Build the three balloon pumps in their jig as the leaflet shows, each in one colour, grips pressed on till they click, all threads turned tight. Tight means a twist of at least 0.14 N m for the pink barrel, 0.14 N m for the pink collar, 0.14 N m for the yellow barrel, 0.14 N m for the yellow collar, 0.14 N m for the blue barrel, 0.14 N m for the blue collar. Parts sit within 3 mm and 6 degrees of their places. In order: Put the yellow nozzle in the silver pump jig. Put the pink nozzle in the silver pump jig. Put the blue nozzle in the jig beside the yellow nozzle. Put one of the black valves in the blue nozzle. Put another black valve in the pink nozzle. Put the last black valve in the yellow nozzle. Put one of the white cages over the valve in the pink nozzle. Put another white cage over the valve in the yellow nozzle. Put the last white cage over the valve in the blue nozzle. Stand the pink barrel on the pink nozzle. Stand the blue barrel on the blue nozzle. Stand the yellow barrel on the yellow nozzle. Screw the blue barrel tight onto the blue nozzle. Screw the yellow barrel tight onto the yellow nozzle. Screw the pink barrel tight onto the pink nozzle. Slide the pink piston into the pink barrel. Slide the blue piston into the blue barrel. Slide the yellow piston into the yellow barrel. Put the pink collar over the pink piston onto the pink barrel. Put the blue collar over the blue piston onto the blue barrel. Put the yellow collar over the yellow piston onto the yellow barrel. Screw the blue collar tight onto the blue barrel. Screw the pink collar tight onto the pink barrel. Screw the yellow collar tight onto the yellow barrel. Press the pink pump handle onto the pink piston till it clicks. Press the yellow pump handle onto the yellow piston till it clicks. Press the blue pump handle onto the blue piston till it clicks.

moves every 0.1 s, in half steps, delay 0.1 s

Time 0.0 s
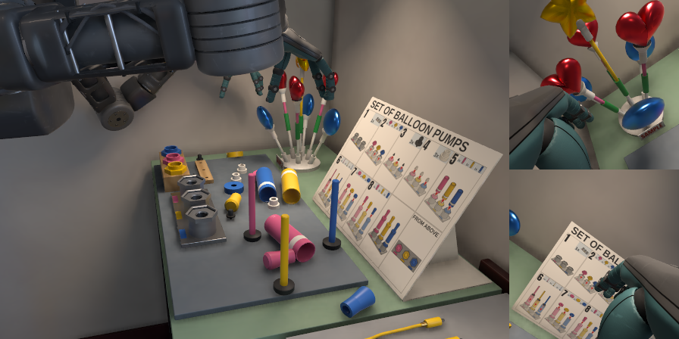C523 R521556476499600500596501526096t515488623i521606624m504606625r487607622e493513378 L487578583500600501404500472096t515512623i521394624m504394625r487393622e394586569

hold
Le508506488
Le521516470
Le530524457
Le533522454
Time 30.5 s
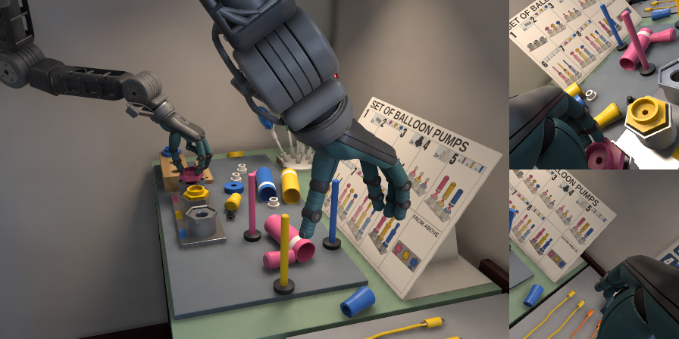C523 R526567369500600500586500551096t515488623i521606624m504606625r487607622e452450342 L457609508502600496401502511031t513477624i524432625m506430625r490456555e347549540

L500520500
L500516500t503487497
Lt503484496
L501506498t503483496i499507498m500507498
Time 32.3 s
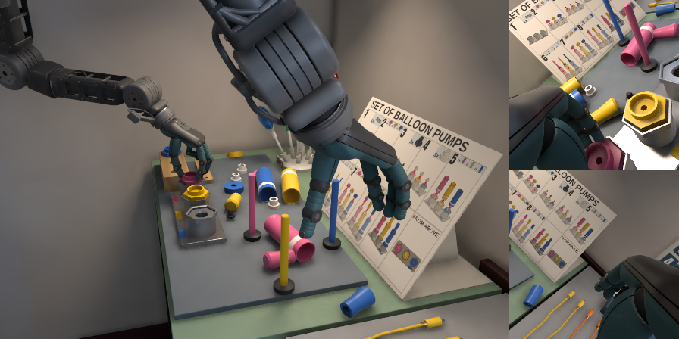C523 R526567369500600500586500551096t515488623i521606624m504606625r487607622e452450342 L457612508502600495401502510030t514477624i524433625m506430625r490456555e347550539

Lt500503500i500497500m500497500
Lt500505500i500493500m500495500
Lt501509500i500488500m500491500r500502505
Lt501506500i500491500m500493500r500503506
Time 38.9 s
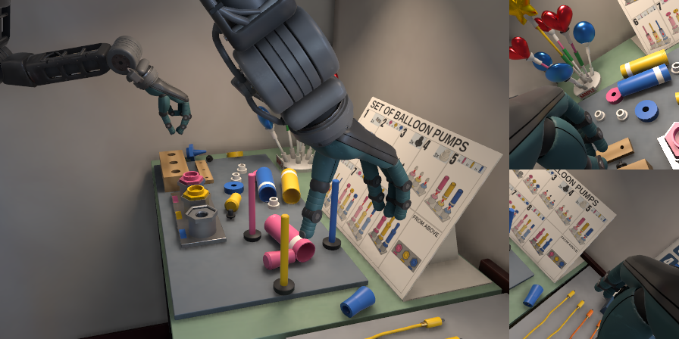C523 R526567369500600500586500551096t515488623i521606624m504606625r487607622e452450342 L446590531500600501409501459002t515462625i524445626m506446626r490460566e333548531

Lt500495500
Lt500492498i499505498m500504498r500500499
Lt501487495i498507497m499506497r500500497
Lt501486494i498507497m499507496
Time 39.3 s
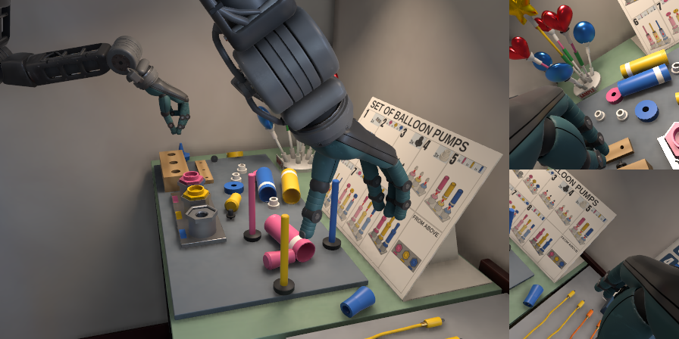C523 R526567369500600500586500551096t515488623i521606624m504606625r487607622e452450342 L446590531500600501409501459000t515458624i524450626m507449625r490460566e333548531

Lt501492497i499504498m499504498r500500497
Lt500497499i499502499m500502499r500500497
Lr500500497
hold
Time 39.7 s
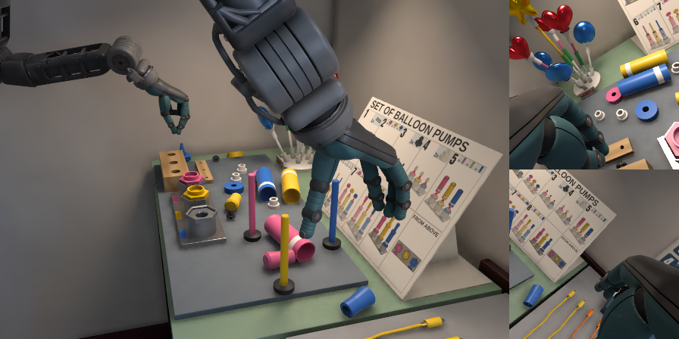C523 R526567369500600500586500551096t515488623i521606624m504606625r487607622e452450342 L446590532500600501409501459000t515457624i524450625m506450625r490460562e333548531

Lt500499500i500498501m500503498
Lt499514503i502483504m499509489
Lt499535503i498463503m498513472r500500502
Lt498542500i494457499m499508459r500500504
Lt502531498i493468496m501497464r500500505
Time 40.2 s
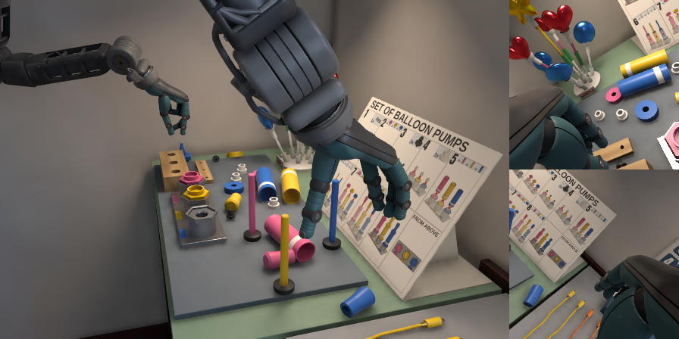C523 R526567369500600500586500551096t515488623i521606624m504606625r487607622e452450342 L446590532500600501409501459012t514473627i525431629m505460611r490460561e333548531

Lt501524496i495480495m502495482r500500504
Li496490497
Lm500499497
hold
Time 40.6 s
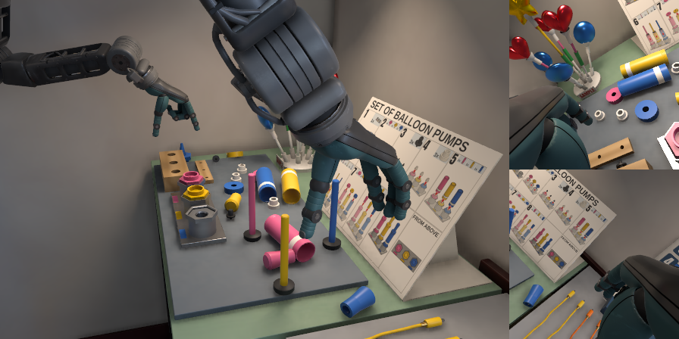C523 R526567369500600500586500551096t515488623i521606624m504606625r487607622e452450342 L446590532500600501409501459067t515509624i517396624m506458577r490460566e333548531

Lt500497501i499502501m500499498
L499504511505494503500t500484501i499512501
L498512528514486507500t500484501
L497522547523476513500t500488500i500513500
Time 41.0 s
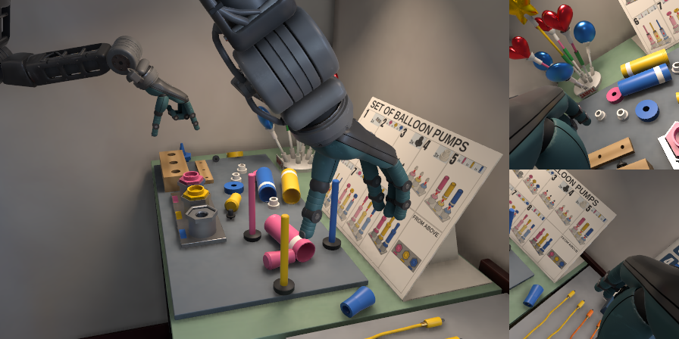C523 R526567369500600501586500551096t515488623i521606624m504606625r487607622e452450342 L446591532500600502410501457063t515506624i515400625m506457574r490460566e333548531

L498528564529470518500t500489500i500512500
L498532577532464525500t500486500i500513500
L496534585535460528500t500487500i500513500
L497538588535458533500t500490500i500511500e582514518
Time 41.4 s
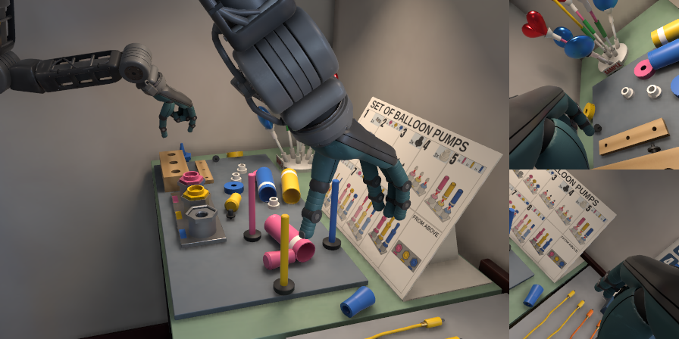C523 R526567369500600500586500551096t515488623i521606624m504606625r487607622e452450342 L444596545486597519420500440036t515488625i515417625m506457574r490460566e341551527

L497540589534458535500t500499500i500504500m500500499e593508534
L498538595533458538500t500502500i500501500m500499500e601504529
L499538593527458540500t500501500i500501500
L500538587523460540500t501491499i501509499m500500499r500500499
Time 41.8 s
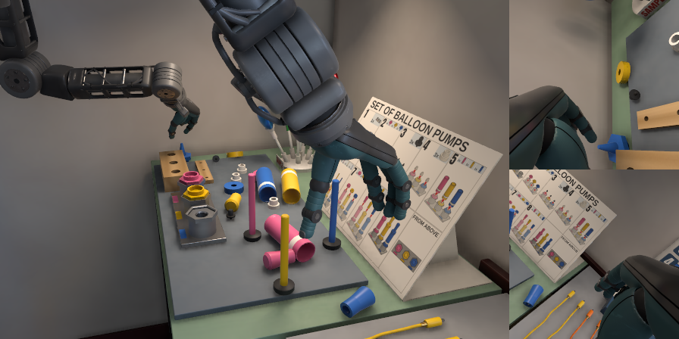C523 R526567369500600500586500551096t515488623i521606624m504606625r487607622e452450342 L442604567452581532444500417026t515482625i515426625m506456574r490460566e364553531

L498534581519464538500t500499500i500501500m500501500r500499500
L497530570516470532500t500492499i500507499m500500499r500500499
L497528556510476525500t499501500i499498500m500500501r500500501
L498530537505484518500
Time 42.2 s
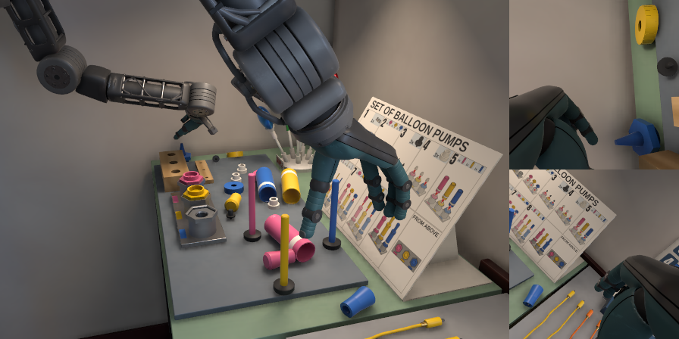C523 R527567369500600500586500551096t515488623i521606624m504606625r487607622e452450342 L441609581428564527464500407019t515477624i515430625m506457574r490460566e380551533

L499532520502492510500i500497501
L499524506t500501500
hold
hold
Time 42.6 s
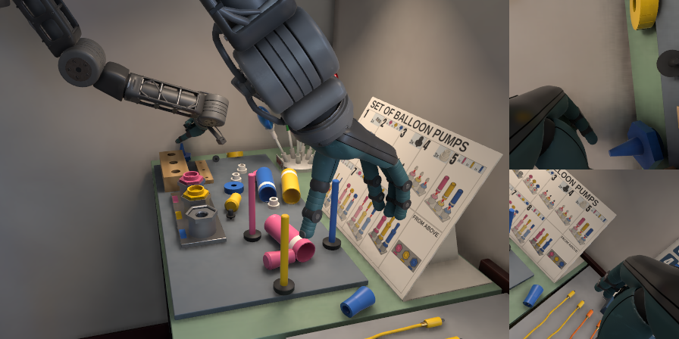C523 R527567369500600500586500551096t515488623i521606624m504606625r487607622e452450342 L440615586421557523472500404020t515478624i515428626m506457574r490460567e391547534

L500500500500500500500
L500502500
hold
hold
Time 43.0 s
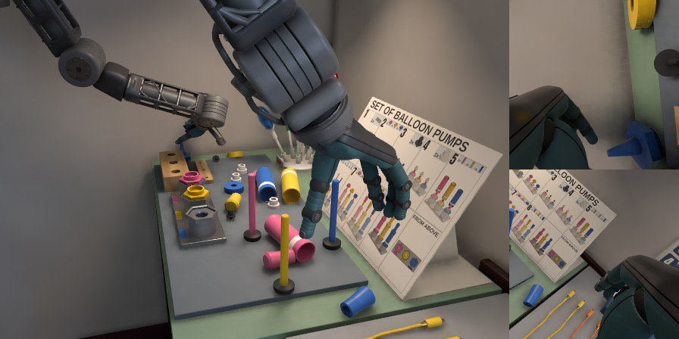C523 R526567369500600500586500551096t515488623i521606624m504606625r487607622e452450342 L440615586421557523472500404020t515478624i515428626m506457574r490460567e391547534

L499516502501498498500t500498500i500503499
L496534503501496498500t501492499i501509498m500500499r500500498
L497540501t500496499i500505499m500500499r500500499
L500536500t501490498i501510498m500500498r500500498
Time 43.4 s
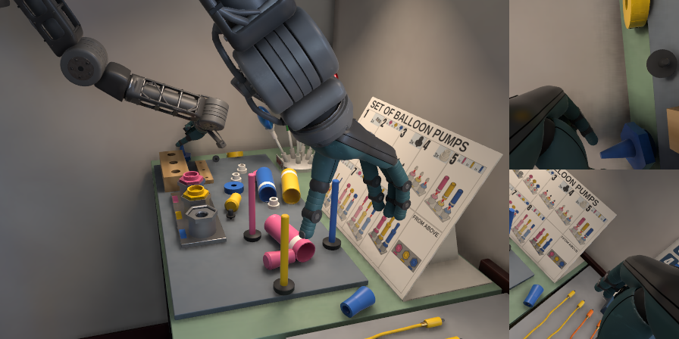C523 R526567369500600500586500551096t515488623i521606624m504606625r487607622e452450342 L439619587421557522474500404013t515473624i516434624m506457574r490460566e395546533

L500530500t499503501i499496501m500500501r500500501
L500524500
hold
hold
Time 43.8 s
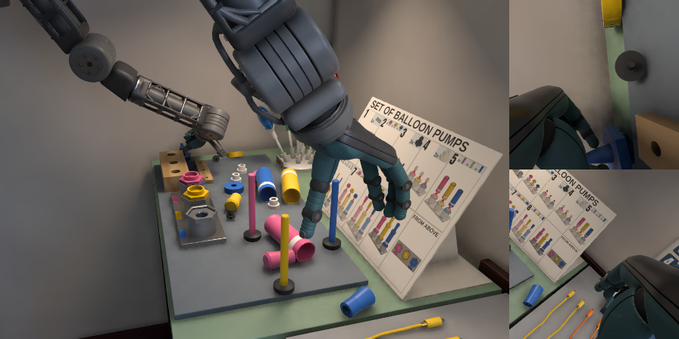C523 R526567369500600500586500551096t515488623i521606624m504606625r487607622e452450342 L439625587421557522474500403014t515473624i515433625m506457574r490460566e399544533

hold
hold
Lt501494500i500504500
Lt500494500
Lt500494500i500505500
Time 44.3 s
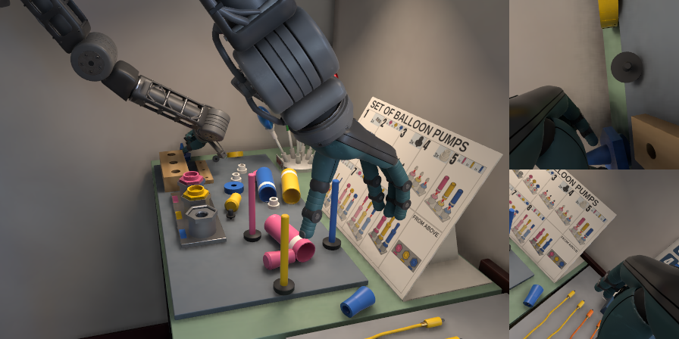C523 R526567369500600501586500551096t515488623i521606624m504606625r487607622e452450342 L439625587421558522474500403013t515472625i515432625m506457574r490460566e399544533

L500500500t500496500i500505500
Lt500496500i500505500
Lt500496500i500505500
Lt500497499i500503499
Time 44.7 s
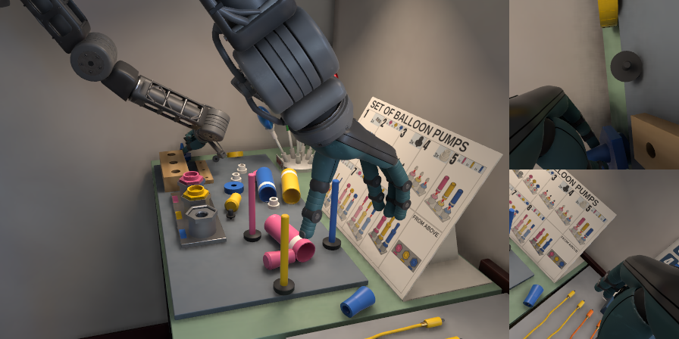C523 R526567369500600500586500551096t515488623i521606624m504606625r487607622e452450342 L439625587421558522474500404006t515468625i515437626m506457574r490460566e399544533

Lt501492497i501508497m500500498r500500498
Lt501486495i502513495m500500497r500500497
Lt502485495i503515495m500500497r500500497
L502490501t502485495m500500497r500500497
L502472501m500500497r500500497
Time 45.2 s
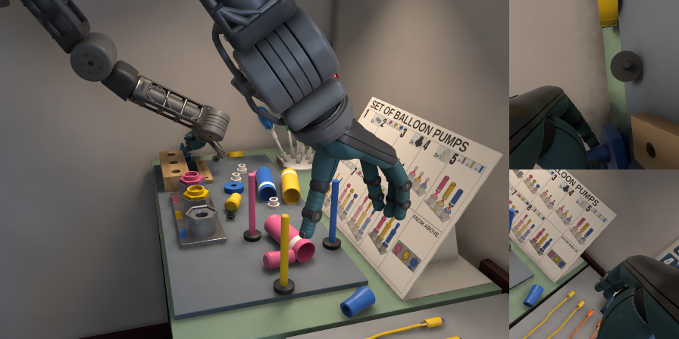C523 R526567369500600500586500551096t515488623i521606624m504606625r487607622e452450342 L439625587421558522474500404004t515466624i516439625m506456571r490460563e399544533

L500448500t502484495i502515495m500500497r500500497
L498422499m500500497r500500497
L500404491501502498500m500500497r500499497
L505390476499506493500m500500497r500499497
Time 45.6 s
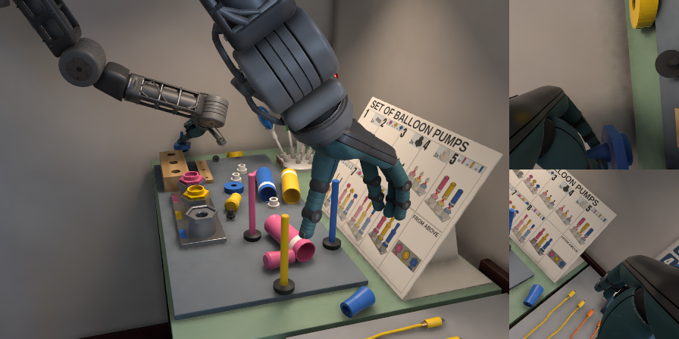C523 R526567369500600501586500551096t515488623i521606624m504606625r487607622e452450342 L440613587422558522473501404003t515466624i516438625m506456568r490460559e391547534

L508400446495514487500m500500497
L514424411491524478500
L519454383487532472500m500499498r500499499e431520469
L524478369484536468500e435516464
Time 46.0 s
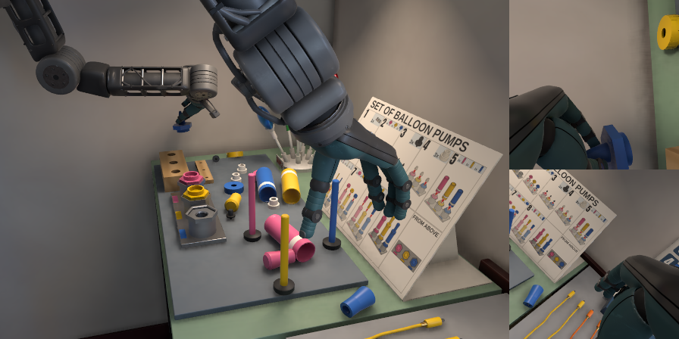C523 R526567369500600501586500551096t515488623i521606624m504606625r487607622e452450342 L444595570436571530458501409004t515466624i516438625m507456564r490458557e374552531

L525492370481536466500e439512461
L524498369478536467500e442510463
L524498369477538469500e448506475
L525498370475538470500e461498512
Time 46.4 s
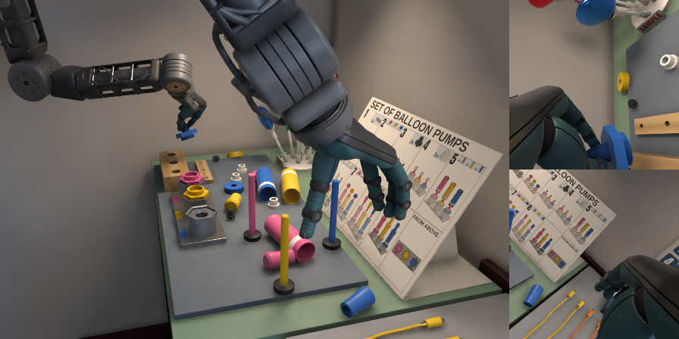C523 R526567369500600500586500551096t515488623i521606624m504606625r487607622e452450342 L450594544462587532436501423004t515466624i516438625m507455563r490458556e362554524

L526498373472538471500e474494534
L525498376470538474500e479496525
L524500374468538475500e478500500
L525500372467538477500e481500489
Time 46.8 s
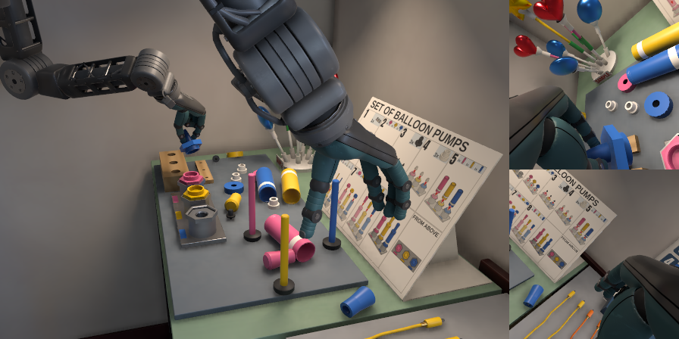C523 R526567369500600501586500551096t515488623i521606624m504606625r487607622e452450342 L456594517487597520418501443004t515466624i516438625m507455563r490458556e357554528

L525500374465538481500e487500489
L529500376464538483500e497500492
L529500376461538483500e509502500
L529500376462540486500e530500521
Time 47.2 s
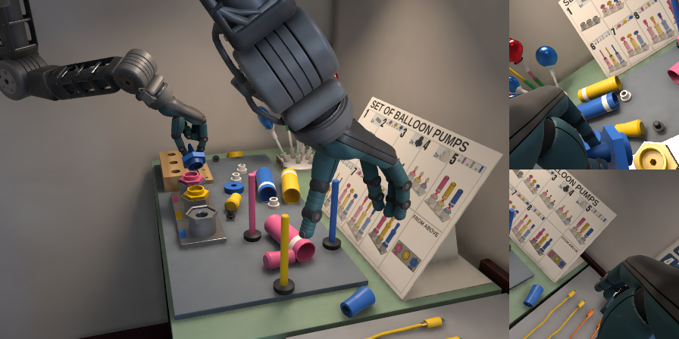C523 R526567369500600500586500551096t515488623i521606624m504606625r487607622e452450342 L461595494500600501407501463004t515466624i516438625m507455563r490458556e356554526

L530502379461540490500e541498520
L532502380461540492500e546498507
L532502375460538496500e561496507
L533502374459540498500e578492513
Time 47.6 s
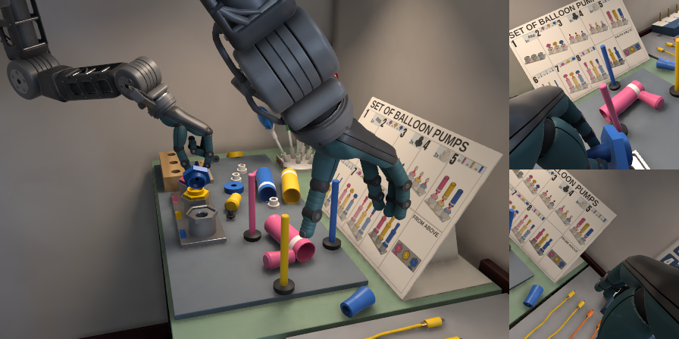C523 R527567369500600500586500551096t515488623i521606624m504606625r487607622e452450342 L466595468503596474400500490004t515466624i516438625m507455563r490458556e363554528

L534506379460540500500e587488504
L535516382461538503500e588486487
L530534392464534505500
L525564421473526505500
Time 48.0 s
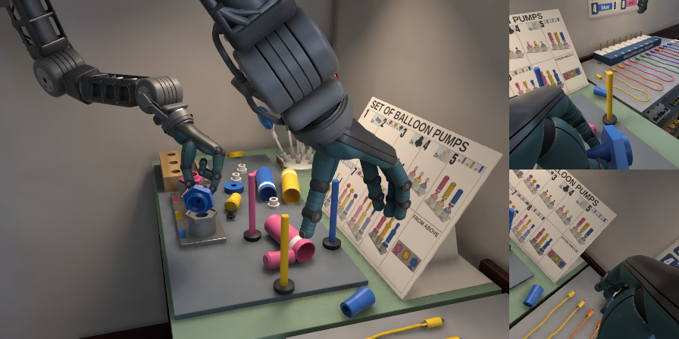C523 R526567369500600500586500551096t515488623i521606624m504606625r487607622e452450342 L473598439490584447402500519004t515466624i516438625m507455563r490458556e384551526

L517584455483516503500
L509588482
L504576497
L502560505
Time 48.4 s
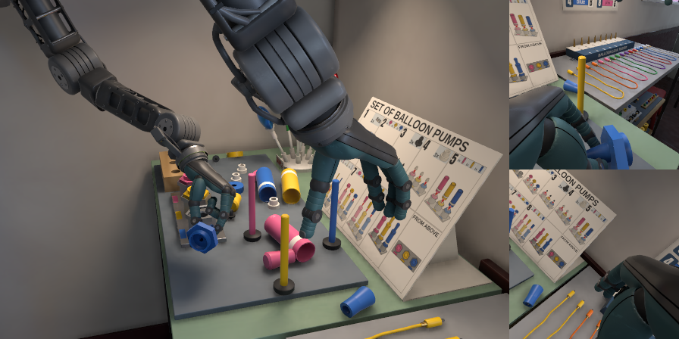C523 R526567369500600500586500551096t515488623i521606624m504606625r487607622e452450342 L474614433484580442403500526004t515466624i516438625m507455563r490458556e392549521

L503538504
L503518504
L500506500
hold
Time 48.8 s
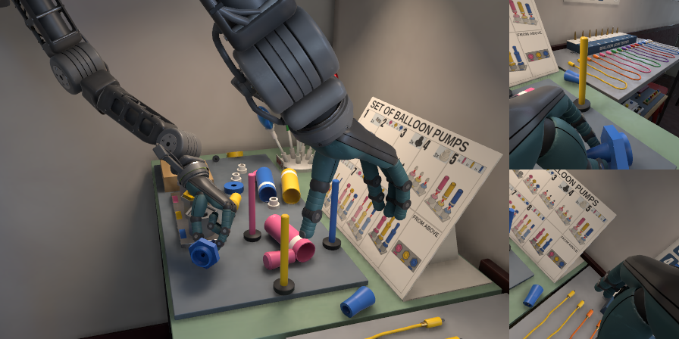C523 R526567369500600500586500551096t515488623i521606624m504606625r487607622e452450342 L475619434485580442403501526004t515466624i516438625m507455563r490458556e393548520

hold
L501510503499498502500
L502520505498496504500t503485495r500499500
L502526505
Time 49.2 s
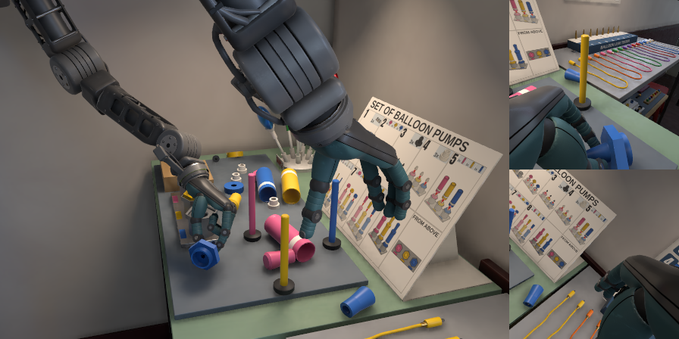C523 R526567369500600500586500551096t515488623i521606624m504606625r487607622e452450342 L475620434485580441403500525004t515466624i516438625m507455563r490458556e393548520

L501522503497496501500
L499518502
L499514502
hold
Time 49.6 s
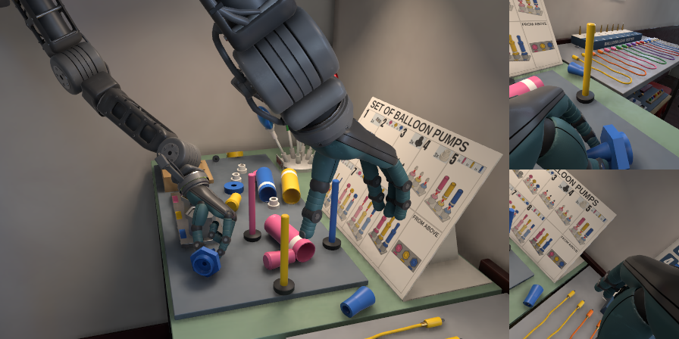C523 R526567369500600500586500551096t515488623i521606624m504606625r487607622e452450342 L475624435485579440403499523004t516466624i516438625m507455563r490457556e394548518

hold
L500500500
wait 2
Lt501492498i501508498
Lt500499500i500501500
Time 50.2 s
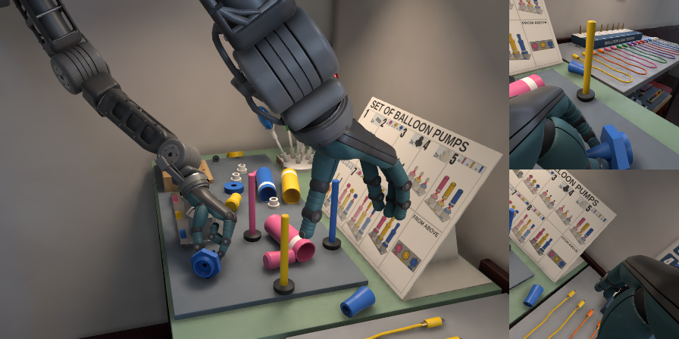C523 R526567369500600500586500551096t515488623i521606624m504606625r487607622e452450342 L475625435486579440403500523004t516466624i516438625m507455563r490457556e394548518

Lt500502500i500498500
Lt500504500i500496500
Lt500508500i500493500m500500502r500501502
Lt500508500m500501506r500502506
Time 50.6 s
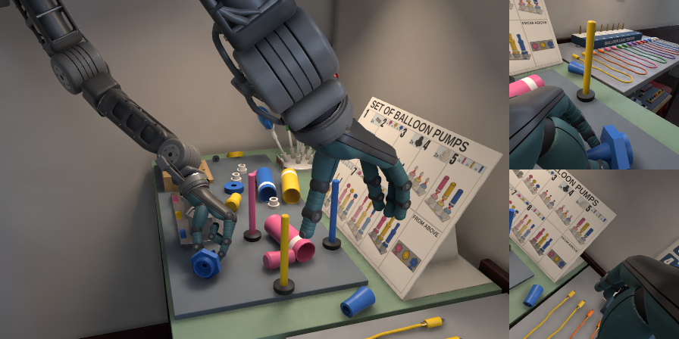C523 R526567369500600500586500551096t515488623i521606624m504606625r487607622e452450342 L475625435486579440403500523008t516468624i516436625m507455563r490457556e394548518

Li499497500m500502507r500503507
Lt499502500m500501507r500501506
Lm500500505r500500504
Lm500500502
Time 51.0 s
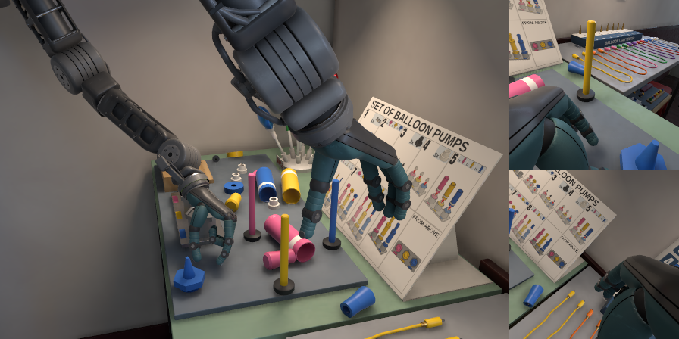C523 R526567369500600500586500551096t515488623i521606624m504606625r487607622e452450342 L475625435486579440403500523017t515476624i515430626m507457572r490460564e394548518

Lm500499502
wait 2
Rm500499500 Lr500501501
Ri498500500m500485500r500492501
Ri496500500m500453485r500462496
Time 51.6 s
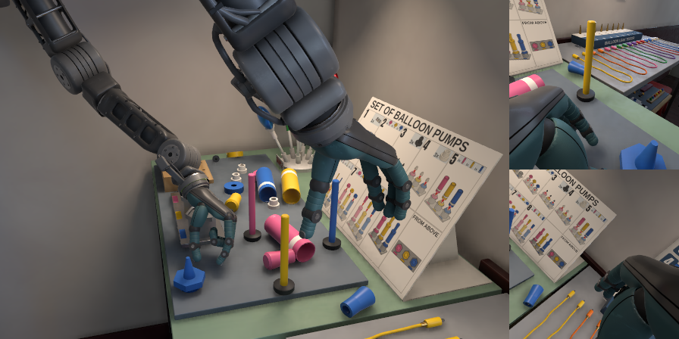C523 R526567369500600500586500551096t515488623i521606624m504602625r488605622e452450342 L475625435486579440403500523018t515476624i515430626m507456574r490460566e394548518

Ri495500500m501445465r502438471
Rm502460454r502448450
Ri498500500m502484465r503474455
Rr501496474
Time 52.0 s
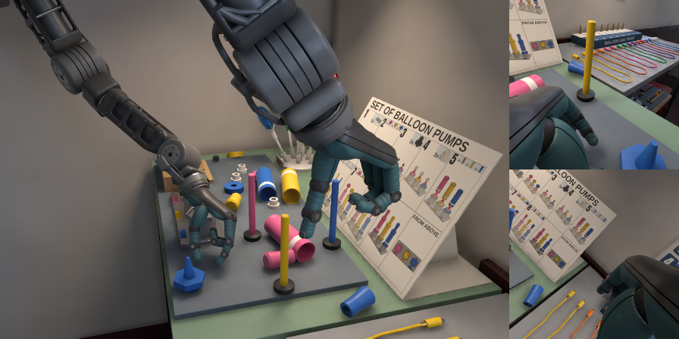C523 R526567369500600500586500551072t515488623i516604624m506545580r490540576e452450342 L475625435486579440403500523018t515476624i515430626m507456574r490460566e394548518

Rr500500491
Rr500501496
R500486500t500511501i500489501r500500498 L501490507
R500460500 L502470523501500498500
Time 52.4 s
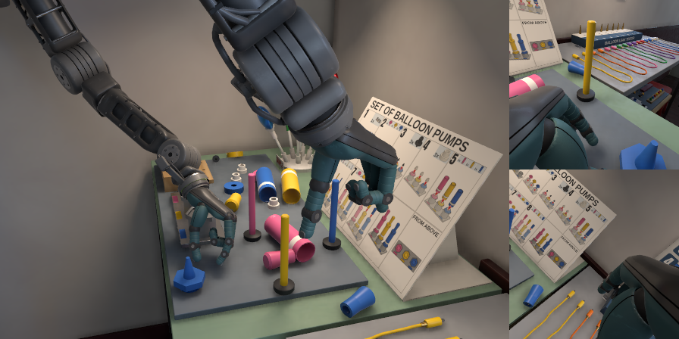C523 R526567369500600500586500551071t515488623i515605624m506544575r490540567e452450342 L475625435486579440403500523018t515476624i515430626m507456574r490460566e394548518

R500444504505506503500t500514501i500486501 L494450544500492491500
R497446507515518510500t500512500i500487500 L477434565499482479500
R490468511528530516500t500513500i500488500 L456428581497472470500
R488494516538540518500t500511500i500489500m500500499r500500499 L445424591497466461500
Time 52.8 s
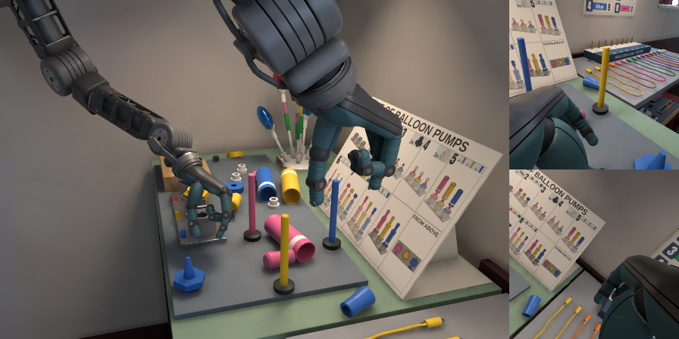C523 R526556371496599511591499541041t515508624i515584625m506544575r490540566e450440346 L472612447502579439402512513018t515476624i515430626m507456574r490460566e376553528

R487512518543546517500t500503500i500498500m500499500r500501500 L440422595498462454500
R487518518546548516500t501511499i501488499m500500499r500500499 L438422595499460453500
R488516516545546517500t500499500i500502500m500500501r500500501 L438428596502458454500
R491514514544546519500 L436438600503456457500
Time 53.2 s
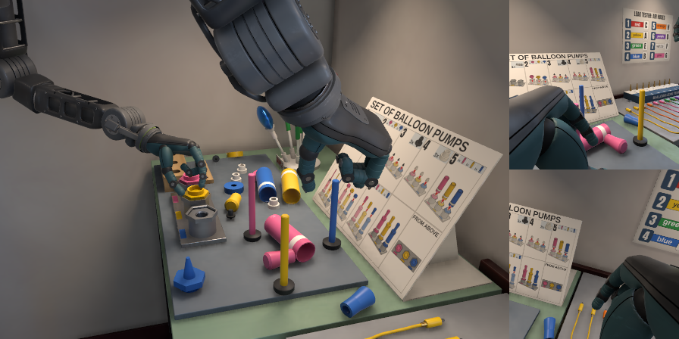C523 R523559376493590543599503510027t516517624i516575625m506544574r490540565e447446339 L461596465541572445410542488018t515476624i515430626m507456574r490460566e339551523

R496510513544546519500 L431456605505454467500
R494510513547546518500 L426480606504452478500
R495510511547546518500m500500499 L423500607505450485500
R496508507546546520500 L422510609505450489500
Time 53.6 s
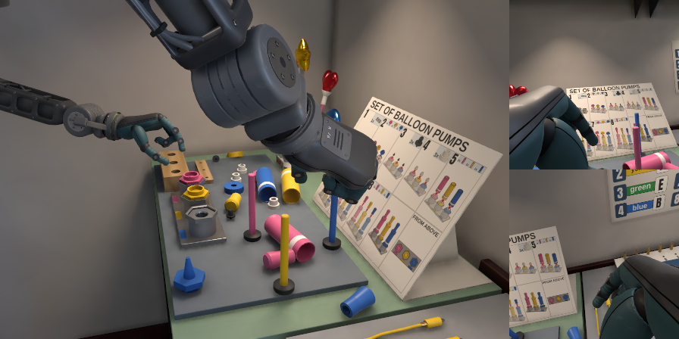C523 R522560379501571571596518481035t515512625i515581625m506544575r490540566e444454333 L448589487568564464427558464018t515476624i515430626m507456574r490460566e316540506

R500508504545544522500 L426514611507456499500
R500508504545542522500 L433516614509464513500e459454456
R499508502546544520500 L442518619512476530500
R497510501547544518500 L450520620511490545500
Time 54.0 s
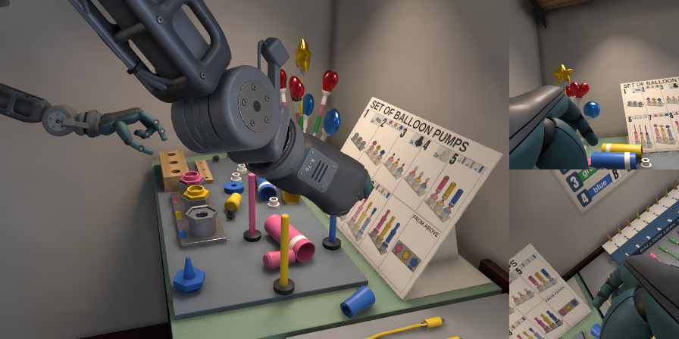C523 R523561381516546587583541462036t515512625i515581625m506544574r490540566e440461329 L435592511569571486433555450018t515476624i515430626m507456574r490460566e307531497

R498510499546544520500 L456520623510498556500
R500510496544542524500 L459520625511502559500
R500510491546542525500 L462520619512502557500e500514569
R498512490548542521500 L464522611511502554500e505514596
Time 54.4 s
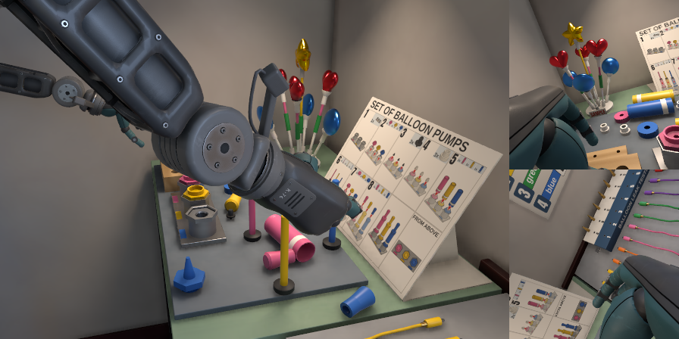C523 R523562380536524590565563457036t515512625i515581625m506544574r490540566e436467325 L426596533541591491418533454018t515476624i515430626m507456574r490460566e304530503

R496514489549542519500 L468518602509500549500e512512599
R496516489546542520500e505510503 L472514589509500542500e516510586
R495516487544542524500e513504506 L478514567508500535500
R494518486545540526500e517498511 L484512550505502527500
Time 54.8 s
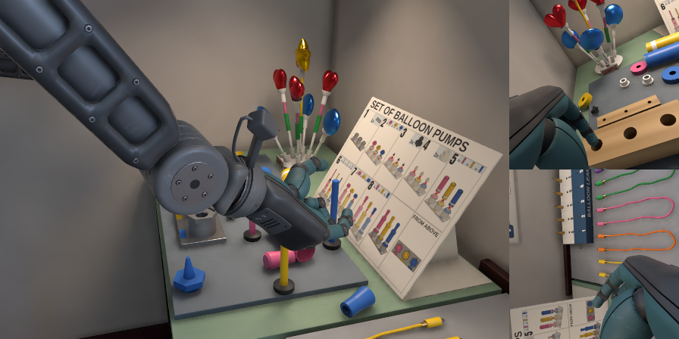C523 R523564378560502580543584466036t515512625i515581625m506544574r490540566e435471324 L419600553510599497411508455018t515476624i515430626m507456574r490460566e306532522

R494520486545538522500e523496513 L489508532503502517500
R495520488538532514500e559482540
R495512491524520505500e581462562 L499500502
R500502496511508501500e562472550
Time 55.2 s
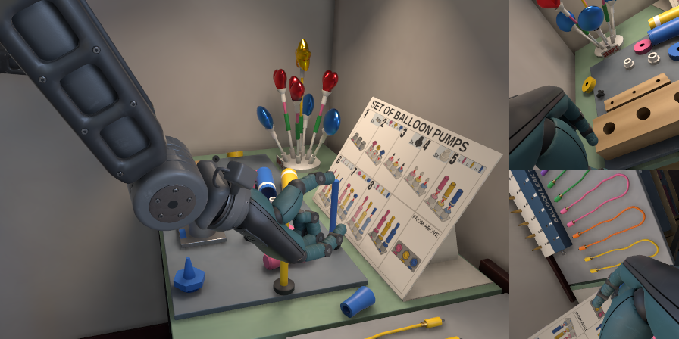C523 R522567374578490562525596484036t515512625i515581625m506544574r490540566e441470328 L416601558500600499410500456018t515476624i515430626m507456574r490460566e308533529

hold
hold
hold
hold
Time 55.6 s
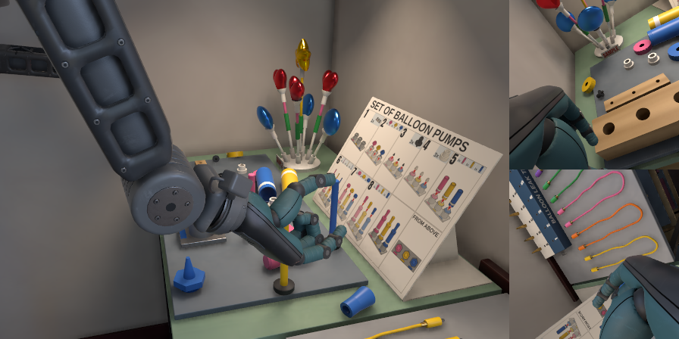C523 R523567374579488561525596486036t515512625i515581625m506544574r490540566e449467334 L417601558500600499410500456018t515476624i515430626m507456574r490460566e308533529

R500476500
R500450500e477462487
R500424500e475436492
R501414503e480420504 L500500500
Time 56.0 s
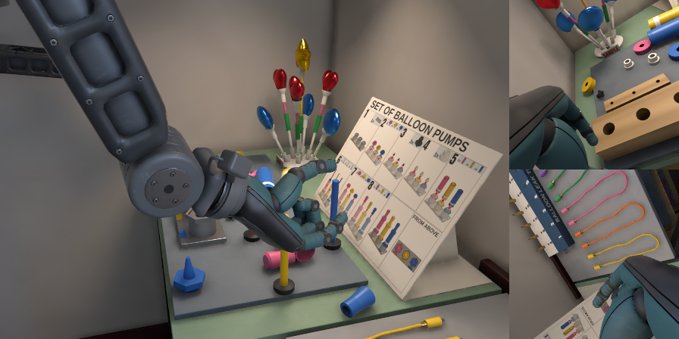C523 R523561374579489560524596486036t515512625i515581625m506544574r490540566e446463333 L417601558501600499410500456018t515476624i515430626m507456574r490460566e308533529

R501412503e483418512
R500422500e484428514
R500440500e488442516
R500456500
